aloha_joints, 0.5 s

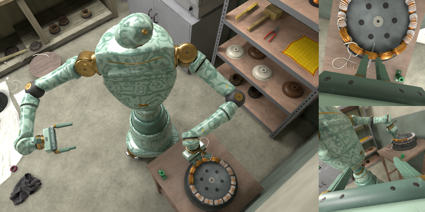R joints 24 72 -25 86 -71 122 -131, 350 -345 319, -22 96 -18, 97 20 -13, 110. L joints 69 48 -81 108 88 -107 -52, 475 263 160, 23 19 -96, 56 -83 -3, 21. Torso joints 403. Base. Camera 809 109 1380, -48 -1 -88, 6 100 -5
[1.208, 0.844, -1.414, 1.884, 1.544, -1.871, -0.912, 0.19, 0.424, 1.251, -0.428, 1.498, -1.231, 2.134, -2.282, 1.00, 0.403, 0.000, 0.000, 0.000]

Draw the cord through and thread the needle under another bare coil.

[1.194, 0.817, -1.374, 1.698, 1.510, -1.778, -1.107, 0.19, 0.424, 1.251, -0.427, 1.499, -1.230, 2.134, -2.282, 1.00, 0.403, 0.000, 0.000, 0.000]
